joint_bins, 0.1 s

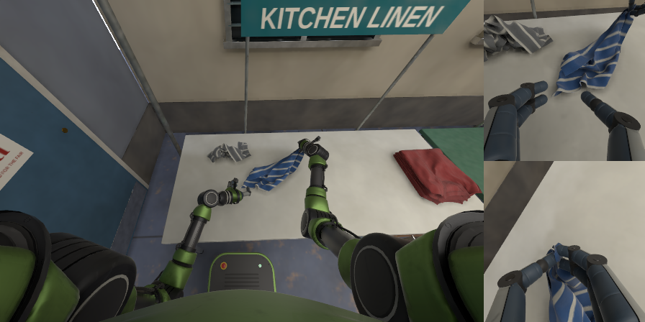R joints 16 21 73 34 -40 101, 734 -393 901, 48 -33 -82, -77 -60 -21, 0, tips 0 -17 142, 12 -4 144, -12 -4 143. L joints -17 -14 109 55 -62 52, 485 1 900, 70 -32 -64, -40 -92 3, 50, tips 0 34 146, 12 -33 146, -12 -33 147. Torso joints 683. Base. Head 0 55. Camera 105 -1 1678, 57 0 -82, 0 -100 0

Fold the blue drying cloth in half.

128 128 128 128 128 128 0 128 128 128 128 128 128 128 128 128 132 132 118 135 124 112 101 128 128 128 128 128 128 128 128 128 128 128 128 128 128 128
